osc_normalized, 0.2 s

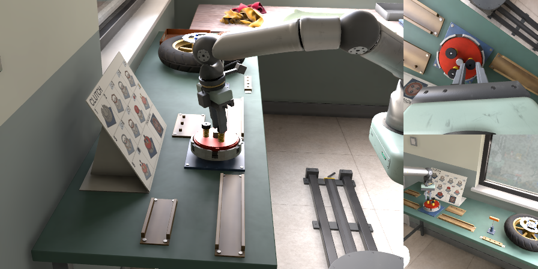R 607 133 113, -16 -9 -98, -57 82 2, 24. Base. Camera 586 1380 700, 5 -90 -44, -100 -6 2

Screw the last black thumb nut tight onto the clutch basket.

[0.001, -0.003, 0.000, 0.002, -0.004, -0.007, 0.39, 0.000, 0.000, 0.000]
